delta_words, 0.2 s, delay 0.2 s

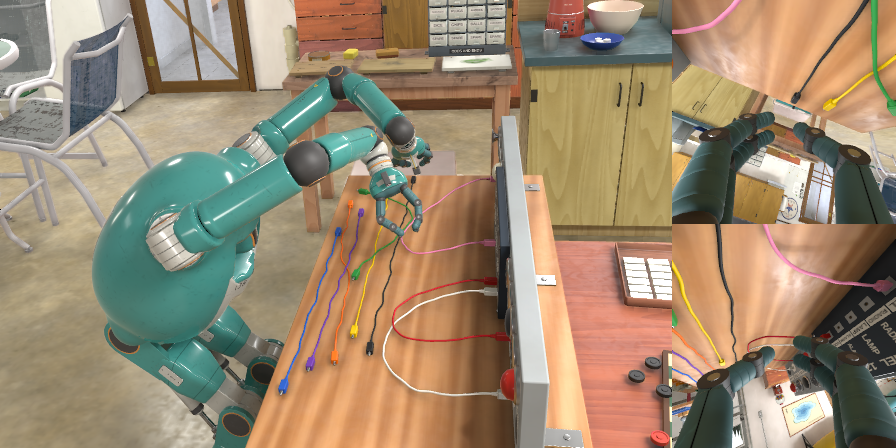R 100 785 1419, 32 69 -65, 94 -30 15, 20, tips 0 -19 145, 12 18 147, -12 18 147. L 155 792 1811, 20 67 71, -96 28 0, 20, tips 0 19 145, 12 -18 146, -12 -18 146. Base. Camera 1717, -4 47 88, 100 8 0

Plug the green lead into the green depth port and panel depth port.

R left 36 down 5 near 4 cw 11 close 1t500500500i500500500m500500500 L left 40 down 3 away 5 ccw 17 open 1t500500500i500500500m500500500
